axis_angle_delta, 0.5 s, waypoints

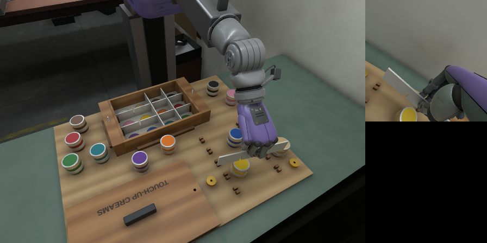R 879 -103 939, 0 0 -100, 99 -16 0, 0, tips 15 41 122, 24 55 121, 7 54 123, -8 29 69, -16 30 60. Base. Camera 1060 -397 1384, -59 30 -75, 45 89 0

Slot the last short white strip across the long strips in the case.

position: -10.4 -6.8 0.0; rotation: -0.01 0.00 -1.00 26.2; gripper: 0.0; thumb: 0.1 0.9 -0.4; index: -0.1 -0.4 -0.1; middle: -0.1 -0.6 -0.3; ring: 0.0 -0.1 -0.5; little: 0.0 0.0 -0.1
base: 0.0 0.0 0.0
